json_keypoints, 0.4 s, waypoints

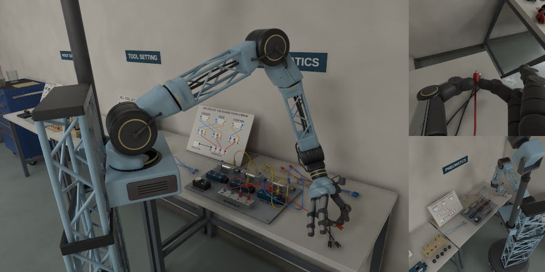R 717 -138 72, -1 -69 -72, -98 -13 14, 5, tips 0 -17 158, 30 98 175, 0 12 160, -30 100 174. Camera 58 -880 795, 23 90 -37, 96 -27 -6
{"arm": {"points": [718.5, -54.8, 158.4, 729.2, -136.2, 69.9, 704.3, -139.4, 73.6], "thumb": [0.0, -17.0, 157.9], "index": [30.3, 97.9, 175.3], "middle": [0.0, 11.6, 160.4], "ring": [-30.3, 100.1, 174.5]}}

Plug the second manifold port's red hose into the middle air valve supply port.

{"arm": {"points": [703.3, -45.5, 214.2, 722.7, -127.8, 128.5, 704.5, -134.6, 133.2], "thumb": [0.0, -8.0, 152.9], "index": [30.3, 94.8, 176.5], "middle": [0.0, -2.4, 151.9], "ring": [-30.3, 95.3, 176.4]}}
